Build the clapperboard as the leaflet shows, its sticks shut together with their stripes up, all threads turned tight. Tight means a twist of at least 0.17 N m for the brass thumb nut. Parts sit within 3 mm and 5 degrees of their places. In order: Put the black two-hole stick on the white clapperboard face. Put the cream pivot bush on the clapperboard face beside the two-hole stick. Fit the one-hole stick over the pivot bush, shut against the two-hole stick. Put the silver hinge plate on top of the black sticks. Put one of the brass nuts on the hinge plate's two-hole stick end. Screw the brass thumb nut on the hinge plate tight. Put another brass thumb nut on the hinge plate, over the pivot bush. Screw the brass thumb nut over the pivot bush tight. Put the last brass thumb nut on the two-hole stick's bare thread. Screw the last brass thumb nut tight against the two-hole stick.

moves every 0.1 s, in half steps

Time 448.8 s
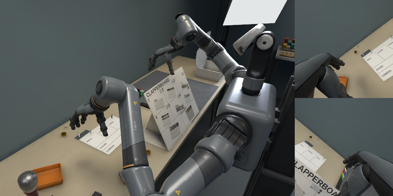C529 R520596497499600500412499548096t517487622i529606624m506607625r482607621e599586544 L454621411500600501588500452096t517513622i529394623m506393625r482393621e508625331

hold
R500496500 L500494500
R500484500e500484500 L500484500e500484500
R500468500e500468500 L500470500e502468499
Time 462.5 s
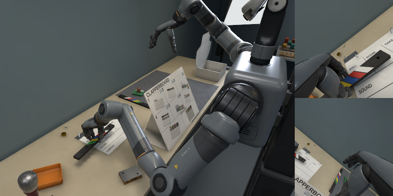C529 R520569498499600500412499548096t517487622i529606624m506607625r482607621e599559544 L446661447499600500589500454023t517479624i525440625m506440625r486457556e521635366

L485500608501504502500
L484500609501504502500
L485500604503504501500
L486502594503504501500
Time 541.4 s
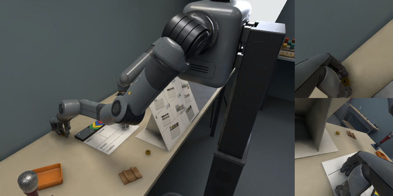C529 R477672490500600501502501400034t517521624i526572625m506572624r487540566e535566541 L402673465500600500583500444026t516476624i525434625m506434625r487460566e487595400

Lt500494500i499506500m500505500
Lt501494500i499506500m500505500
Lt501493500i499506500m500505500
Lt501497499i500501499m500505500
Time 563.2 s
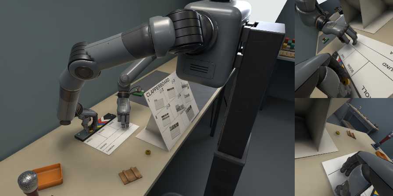C529 R477672490500600501502501400033t517522624i526571624m506572625r487540566e535566541 L436667470500600501437500422016t517473623i525441625m506440624r486457557e456556404

L494502499497570499500e534558554
L494502499497544499500
hold
hold
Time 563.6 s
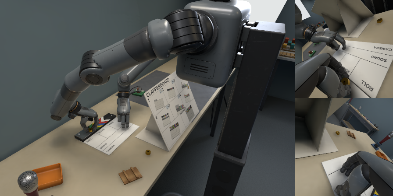C529 R477672490500600501502501400033t516522624i526571624m506572625r487540566e535566541 L436667469500600500419500442016t517473623i525441625m506440624r486457557e461564412

hold
L496500500t501493498i500504498m500503499
L497498502498496501500t501500500i500501500m500501500
Rt500499500 L497498502498484501500t500501500i500499500m500499500
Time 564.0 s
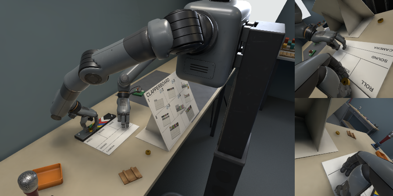C529 R477672490500600501502501400033t517522624i526571624m506572625r487540566e535566541 L436667470500600499420499440018t517474623i525440625m506439625r486457557e460563412

L496498500500472500500t500501500i500498500m500498500
L496498500500454500500t500502500i500498500m500498500
L498498501500436500500t500503500i500497500m500498500
L498498501501416502500t500507500i501488499m500491499r500501504
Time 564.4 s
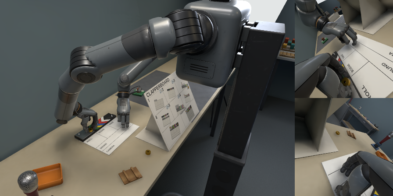C529 R477672490500600500502500400034t517521623i526571624m506572624r487540566e535566541 L435667470500600499449499414024t517476623i525437625m506436625r486457557e457558403

Rt500499501m500500501 L498500501501402502500t500505500i501487499m500489499r500502506
L498502501501396502500t500502500i501491499m500493499r500502508
L499502503501396502500t500499500i500498500m500498500
L499502503500394500500r500500504
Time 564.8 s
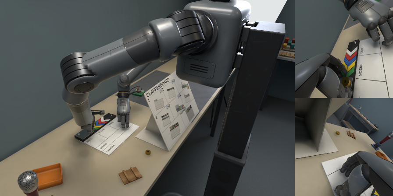C529 R477672490500600500502500400034t517521624i526571624m506571625r487540566e535566541 L435666470500600500524500403036t517479623i526427624m506427624r487460565e457557386

L498504501500394500500e532552454
Rm500501500 L498504501499394503500i500501500
L497504502499396503500r500500501
L497504502499396503500e530558526
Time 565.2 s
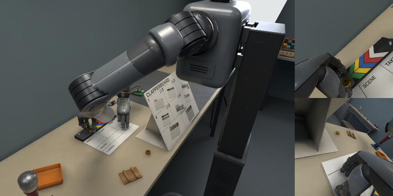C529 R477672490500600501502501400033t517521624i526571624m506572625r487540566e535566541 L434667469500600500585500448035t517479623i526428624m506428624r487459566e464569380

Rm500501500 L498504501498394501500
L499502503498394501500e530556559
Rm500501500 L500504504498398501500
L500504504498418501500
